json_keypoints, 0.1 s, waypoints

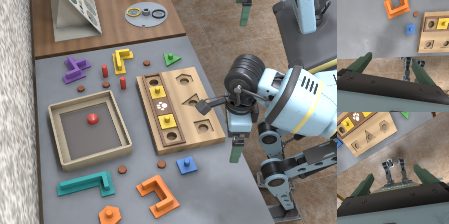R 361 -28 316, 0 0 -100, 0 -100 0, 110. L 422 421 254, 0 0 -100, 0 -100 0, 110. Base. Camera 570 1014 1022, 1 -66 -75, -100 -2 0
{"right": {"points": [360.5, -27.5, 436.5, 361.1, 37.4, 316.5, 361.0, -92.6, 316.5]}, "left": {"points": [422.0, 421.2, 374.4, 422.4, 356.1, 254.5, 422.4, 486.1, 254.4]}, "base": [0.0, 0.0, 0.000]}

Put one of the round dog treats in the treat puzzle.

{"right": {"points": [364.4, -28.7, 435.2, 364.5, 36.3, 315.2, 364.5, -93.7, 315.1]}, "left": {"points": [425.5, 420.0, 373.6, 425.6, 355.0, 253.6, 425.5, 485.0, 253.6]}, "base": [28.3, -10.3, 0.071]}
